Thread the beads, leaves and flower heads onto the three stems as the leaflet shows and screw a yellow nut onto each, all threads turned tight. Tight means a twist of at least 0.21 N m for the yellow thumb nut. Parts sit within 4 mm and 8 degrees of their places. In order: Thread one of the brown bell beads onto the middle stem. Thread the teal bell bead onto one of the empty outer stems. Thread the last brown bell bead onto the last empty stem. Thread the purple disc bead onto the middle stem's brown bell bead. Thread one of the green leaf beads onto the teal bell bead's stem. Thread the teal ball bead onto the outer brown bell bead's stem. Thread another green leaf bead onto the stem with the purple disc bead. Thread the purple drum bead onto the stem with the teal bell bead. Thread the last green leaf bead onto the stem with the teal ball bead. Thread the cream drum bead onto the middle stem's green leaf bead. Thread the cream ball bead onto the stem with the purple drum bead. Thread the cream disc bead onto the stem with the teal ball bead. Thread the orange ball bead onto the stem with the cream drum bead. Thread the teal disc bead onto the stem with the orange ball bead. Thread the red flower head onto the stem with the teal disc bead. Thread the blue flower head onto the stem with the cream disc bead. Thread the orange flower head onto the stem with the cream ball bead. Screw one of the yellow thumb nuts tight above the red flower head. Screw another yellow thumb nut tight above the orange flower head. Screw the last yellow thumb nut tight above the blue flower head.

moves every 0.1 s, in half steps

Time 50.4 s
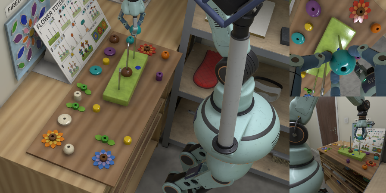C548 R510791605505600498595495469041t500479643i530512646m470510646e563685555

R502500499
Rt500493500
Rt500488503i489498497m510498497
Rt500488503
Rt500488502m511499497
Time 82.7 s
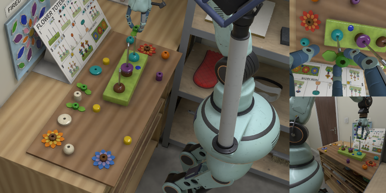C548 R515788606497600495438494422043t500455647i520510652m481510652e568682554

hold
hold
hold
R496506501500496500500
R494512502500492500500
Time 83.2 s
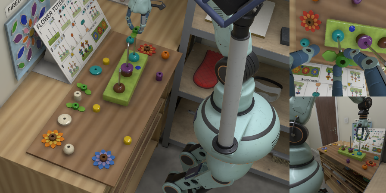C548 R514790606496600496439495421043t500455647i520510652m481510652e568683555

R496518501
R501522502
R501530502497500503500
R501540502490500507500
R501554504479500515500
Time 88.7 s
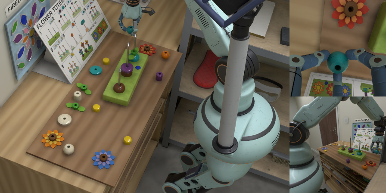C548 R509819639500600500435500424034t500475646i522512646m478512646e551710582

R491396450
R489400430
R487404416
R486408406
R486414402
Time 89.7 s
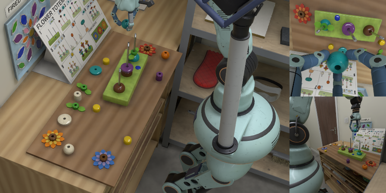C548 R502773588500600501435501424034t500475646i522512646m478512646e569680546

R483462384
R483482390
R483504398
R485530412
R489554430
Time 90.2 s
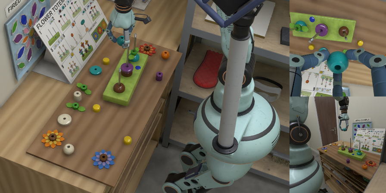C548 R498774561500600501435500424034t500475646i522512646m478512646e574676537

R494578454
R497590476
R499582490
R501562496
R502530499
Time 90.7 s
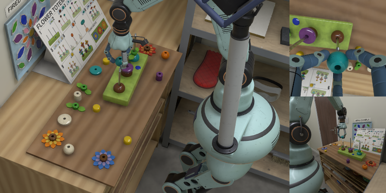C548 R498794556500600500435500424034t500475646i522512646m478512646e565680538

hold
R500500500
hold
R498502501
R498508501
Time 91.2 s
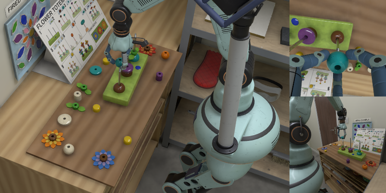C548 R497795556500600500435500424034t500475646i522512646m478512646e565680538

R500516500
R500522500
R500524500
R500532500
R500542500t500507497i490496496m508496497
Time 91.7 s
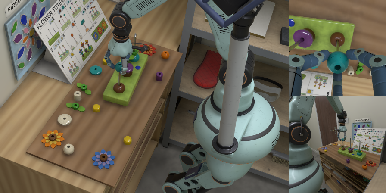C548 R497802556500600500435500424034t500475646i522512646m478512646e561682539

R500556500502500499500
R500566500
R500572500
R500570500
R500548500
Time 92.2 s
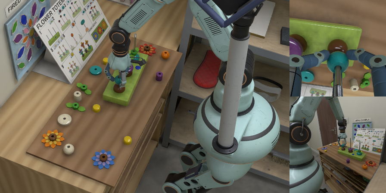C548 R497820556501600500435501424034t500475646i522513646m478512646e550689542

R500524500
hold
R500502500
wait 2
R500498500t500505498i493496497m507496497
Rt500502499i497499499m502499499
R500496500t500499500i501501500m499501500
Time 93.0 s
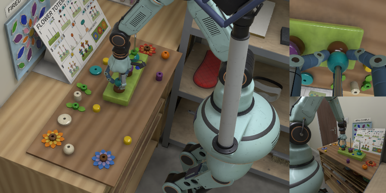C548 R497822556500600500435500424035t500475646i522513646m478513646e548690543

R500494500t500497500i503502500m497502500
R500482500t500495500i504502500m496502500
R496468501500498500500t500490500i509505500m492505500
R486450502500494500500t500491501
R471440507500486500500m495503501
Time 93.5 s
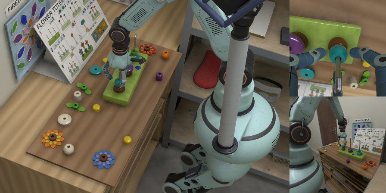C548 R496815557500600501436500423053t500465646i530517646m470517646e552687542

R446458515500462500500
R425486521497440499500
R408520526497428499500
R402544528500424500500
R405562525501424502500
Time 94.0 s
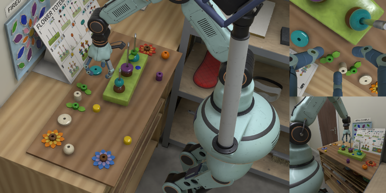C548 R476814562501600500485500401058t500463647i532519646m468518647e540697545

R413566523501430502500
R434556518501450502500
R455542512501472502500
R477522507
R492506502501498502500
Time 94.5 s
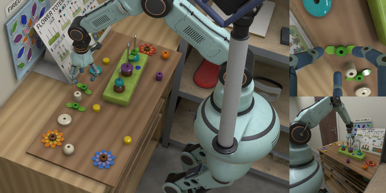C548 R460826566501600500525500403058t500463647i532519646m468518647e527713548

hold
R502500499501500502500
hold
hold
R498518501
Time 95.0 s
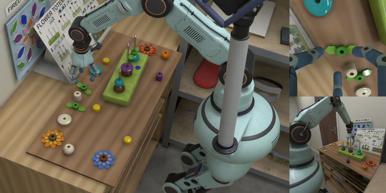C548 R460826566500600500525500403058t500463647i532519646m468518647e527712548

R498536501500498500500
R498546501
R500544500
R500534500
R502522499
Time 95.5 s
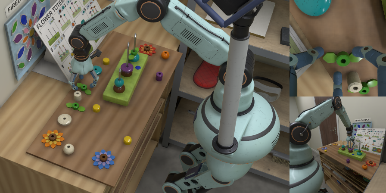C548 R460837566501600500526500403058t500463647i532519646m468518647e523719549

R500510500
hold
hold
hold
Rt500492500i493496502m508496502
Rm507496502
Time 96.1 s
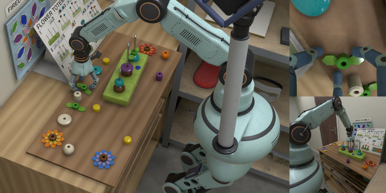C548 R460838566500600500526500403057t500459647i530517647m471517648e523719549

Ri493496502m507496502
Ri492495501m509495500
Rt500499500i491495500m510494499
Ri490494499m511494498
Ri489494498m511494498
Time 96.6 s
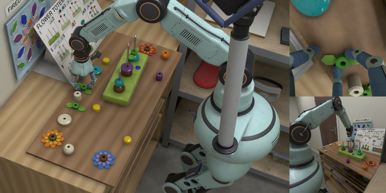C548 R460838566500600500526500403044t500455647i521511649m481510649e523719549

Ri488494498m512494497
Ri487495497m514495496
Ri487497496m513497496
Ri487498496m513499496
hold
R501498502
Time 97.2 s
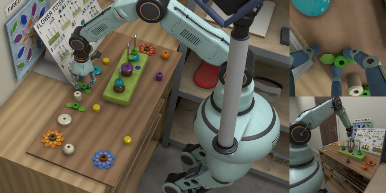C548 R460838566500600500526500403041t500455647i520508650m481507650e523719549

R505476503
R512448505500502500500
R530418510498514501500
R548400514498530501500
R558392518497546499500
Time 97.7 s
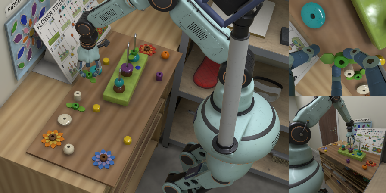C548 R467819569499600500510500401041t500455647i520508650m482507650e532707548

R563390520497560499500
R567392521497566499500
R574394523496568499500
R579402526496566499500
R586410528497566499500
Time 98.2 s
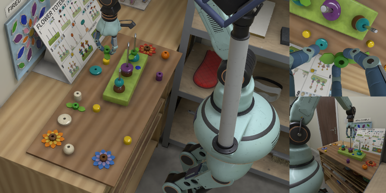C548 R487791575497600497452496413041t500455647i520508650m482507650e555687546

R590432527497562499500
R590450527497558499500
R574472523497538499500
R556488518497520499500
R530498510
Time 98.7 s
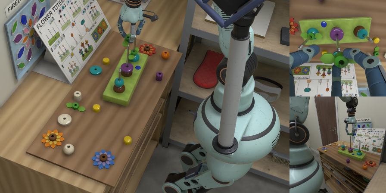C548 R506781581495600497424494436041t500455647i520508650m482507650e573678542

R509500503
hold
hold
R497508499
R496514499502502499500
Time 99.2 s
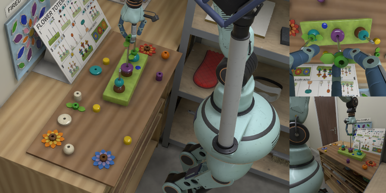C548 R507782581496600497423495436041t500455647i520508650m482507650e573678542

R496518499
R498522501
R501528502497500503500
R503536501492500509500
R503548501486500517500
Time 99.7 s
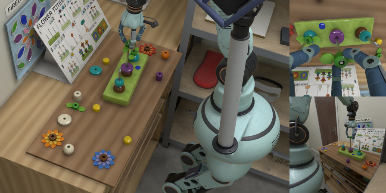C548 R506790581492599493423489437041t500455647i520508650m482507650e570679545

R505558503479500525500
R506562505476500530500
R506562505476502530500
R503560503482502524500
R501560502489500518500
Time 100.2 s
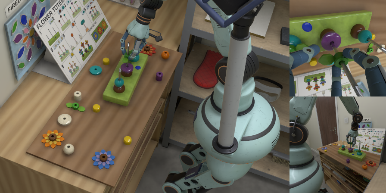C548 R507807582469592474429460442041t500455647i520507650m482507650e566684555

R500560500493500511500
R502556499
R502540499
R500524500
hold
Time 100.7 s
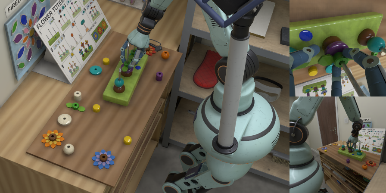C548 R507818582466590472430456443041t500455647i520507650m482507650e560690563

R500502500
hold
hold
Ri490498497m509499497
R499498498i497500499m503500499
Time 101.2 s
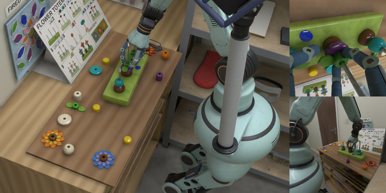C548 R507818582466590472430456443041t500455647i520507650m482507650e560690563

R499496498t500499500i501501500m499501500
R500494500t500496500i503502500m497502500
R506486506t500494500i504503499m496503499
R517478514501500497500t500484500i520515496m479515496
R537476526509500489500t500473500i530521496m468521497
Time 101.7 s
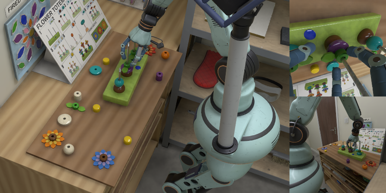C548 R510814584468591474429458443068t500443647i532515649m470515648e562688562

R556482533517500480500t500482500i525518497m473518498
R571502520521500473500t500493499i514510498m485510498
R582526502524500470500t500504499m496504499
R589544483525498467500t500507500i501501500m499501500
R589554470524498470500t500509500
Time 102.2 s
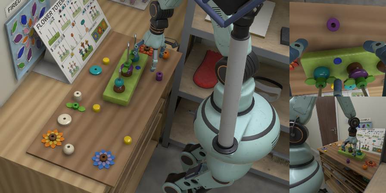C548 R532820586492599493423490437105t500435647i551529646m449529647e567684556

R571548472516500478500t500508500
R550534478510500486500
R527518487
hold
R502502499
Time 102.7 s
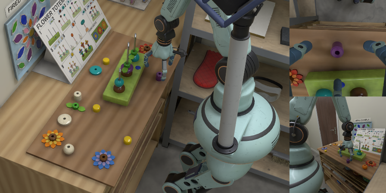C548 R541826583500600500423500437101t500441646i551529647m449529647e565684556

hold
R500502500t500504500i495497500m505497500
R500514500t500510500i489494500m510494500
R503526501t500510500m510494500
R501532502t500508500i489494500m510494500
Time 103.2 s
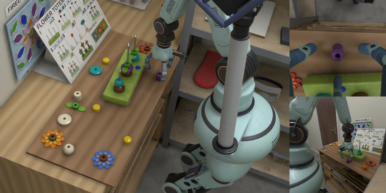C548 R541830583500600500423500437081t500451646i541524647m458524647e563686558

R501534502t500505500i490494500m510494500
R500528500t500511500i490494500m511494500
R502516499t500511500i490494500m511494500
R500508500t500512500i491495500m510495500
R500502500t500511500i495498500m505497500
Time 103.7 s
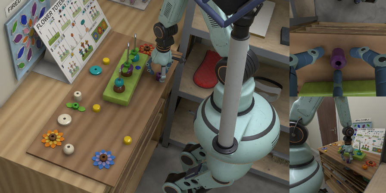C548 R541835583500600500423500437049t500466647i527516647m473516647e559690562

Rt500505500i496498500m503498500
Ri499500500
Rt500503499i493496498m507496498
Rt500511500i491495500m510495500
Rt500511500i490494500m510494500
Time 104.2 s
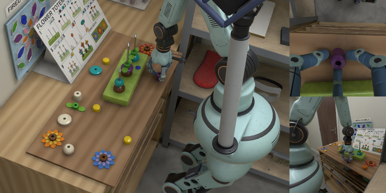C548 R541835583500600500423500437030t500476646i520512646m481511647e559690562

Rt500511501i491495501m509495501
Rt500500499i499499499m502499499
Rt500503497i495497496m506497496
Rt500506495i490494493m510494493
Rt500508496i489494494m511494493
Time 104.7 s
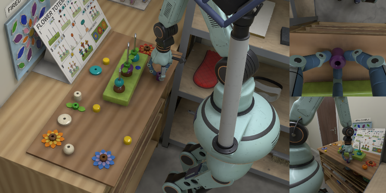C548 R541835583500600500423500437025t500478646i518510646m483510646e559690562

R500496500m510494495
R500472500m510495495
R500444500
R495414504
R488394508
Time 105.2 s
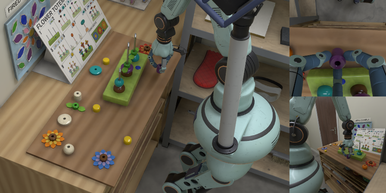C548 R540821584500600500423500437025t500479646i518510646m483509646e566683555

R474392518
R458400532
R439416546
R424424559
R417432563
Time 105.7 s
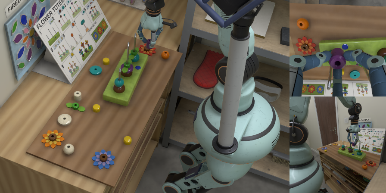C548 R526796595500600500423500437025t500479646i518510646m483509646e574678547

R418440561
R434452550
R452466536
R476484518
hold
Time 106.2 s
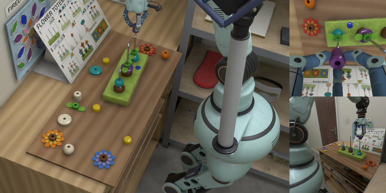C548 R513786604501600500423500437025t500479646i518510646m483509646e568682552

hold
hold
R500508500
R500516500
R500520500
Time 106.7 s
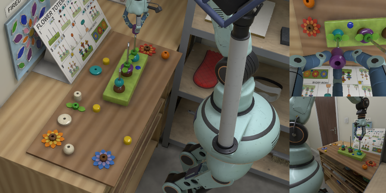C548 R513789604500600500423500437025t500479646i518510646m483509646e567682552

R500524500
R500534500
R500542500
R500556500
R502568499
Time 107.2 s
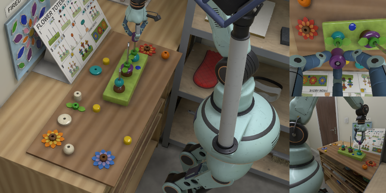C548 R513801604500600500423500437025t500479646i518510646m483509646e563685556

R502576499
R500570500
R499548498
R499524498
R500508500
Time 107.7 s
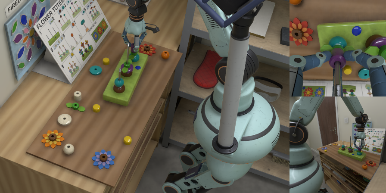C548 R513814604500600500423500437025t500479646i518510646m483509646e557691561

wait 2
Rt500506498i492496497m507496497
Rt500502499i497499499m503499499
R500498500t500499500i501501500m499501500
R500494500t500497500i503501500m497502500
R500480500t500495500i504502500m496502500
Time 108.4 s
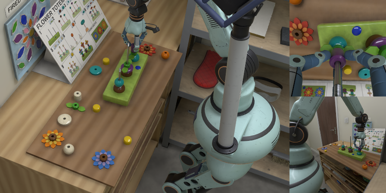C548 R513813604500600500423500437030t500476646i520511646m481511646e557691561

R500458500t500485500i513507500m486508500
R500424500t500488500i511507500m488507500
R497398499t500492500
R491392492500498500500
R483404484499494498500t500499501i502501501
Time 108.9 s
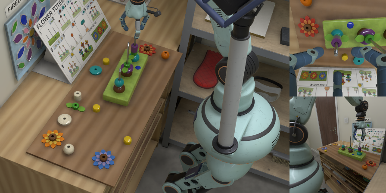C548 R511790603500600501423500436057t500463646i531518646m468518646e566683553

R467424466497482499500
R451446450497470499500
R433472433500454500500
R420496418500442500500
R416522411498436501500
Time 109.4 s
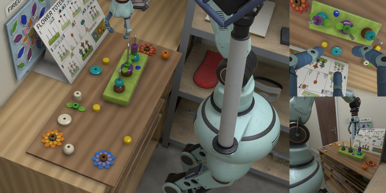C548 R495781585501600501454501411058t500463647i532519647m468518646e564682547

R414542411498436501500
R420562416498436501500
R423576421498436501500
R426584422499434503500
R429588426499436503500
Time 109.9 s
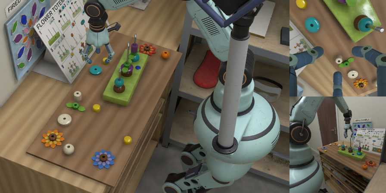C548 R474799563501600501514500401058t500463647i532519647m468518646e547691544

R429590428499436503500
R429590428499436503500
R431588427499444503500
R434582430499454503500
R447568445499470503500
